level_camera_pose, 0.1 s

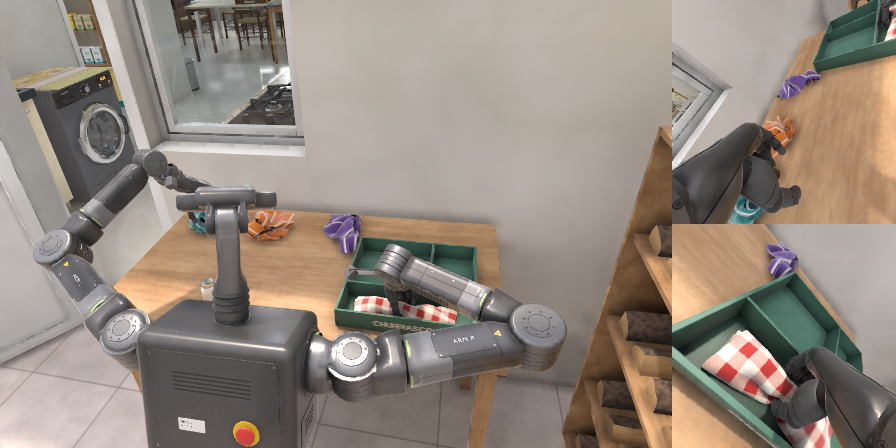R 103 817 875, 8 99 -12, 14 11 98, 20, tips 15 29 124, 21 65 125, 4 63 125, -13 65 122, -27 67 109. L -421 673 1152, 0 100 0, -84 0 -55, 32, tips 15 -14 124, 15 -79 125, 6 -44 74, -9 -40 66, -21 -39 59. Base. Camera 1605, -3 53 85, 100 6 0
R526704469508599488514511598020t500500500i500500500m500500500r500500500l500500500 L395668538500600500416500445032t500500500i500500500m500500500r500500500l500500500 B500500500

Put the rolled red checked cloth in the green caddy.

R526704469508599489516510598029t500497500i500503500m500508500r500504500l500504500 Lr500500499
